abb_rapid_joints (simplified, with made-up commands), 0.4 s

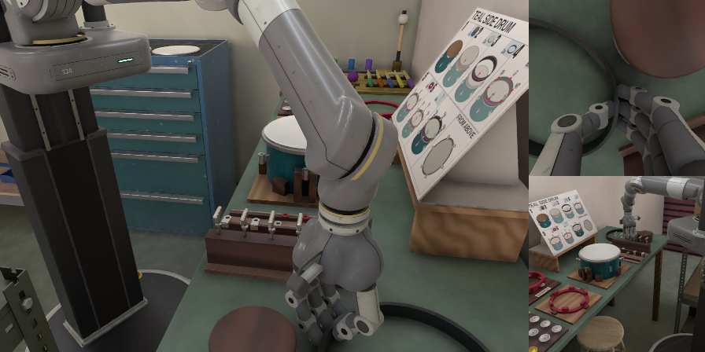R joints -24 83 -49 60 40 71 138, 761 13 18, 0 0 -100, -100 4 0, 0, tips 0 -13 175, 30 7 178, 0 10 178, -30 7 177. Torso joints 891. Base. Camera 954 -342 468, -59 65 -47, 75 66 -2
MoveAbsJ [-23.8,82.6,-49.1,59.6,40.2,70.6,138.1], v10, fine, tool0;
g_MoveTo 0.0;
Set_thumb [0.0,-12.7,174.8];
Set_index [30.3,7.0,177.7];
Set_middle [0.0,10.4,177.7];
Set_ring [-30.3,7.3,177.0];
Set_torso [891.2];
Set_base [0.0,0.0,0.0];

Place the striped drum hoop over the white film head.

MoveAbsJ [-24.1,82.0,-49.2,60.1,40.0,70.8,137.8], v20, fine, tool0;
Set_thumb [0.0,12.7,161.3];
Set_index [30.3,-8.0,170.7];
Set_middle [0.0,-4.6,170.7];
Set_ring [-30.3,-5.7,171.0];
Set_base [-0.1,0.0,0.0];
